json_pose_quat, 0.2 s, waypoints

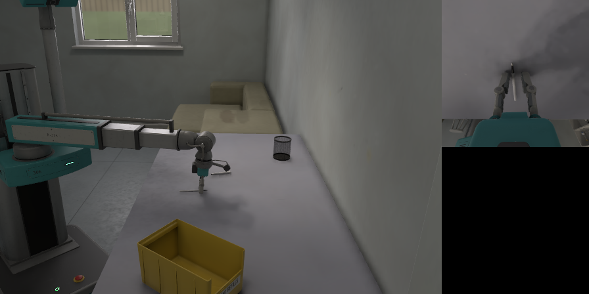R 636 412 14, -6 -8 -100, 77 -63 1, 20. Camera 1652 -460 703, -67 65 -36, 69 72 1
{"arm": {"position": [0.636, 0.412, 0.014], "rotation": [0.023, 0.903, 0.428, -0.042], "gripper": 0.020}}

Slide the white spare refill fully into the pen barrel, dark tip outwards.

{"arm": {"position": [0.636, 0.412, 0.009]}}
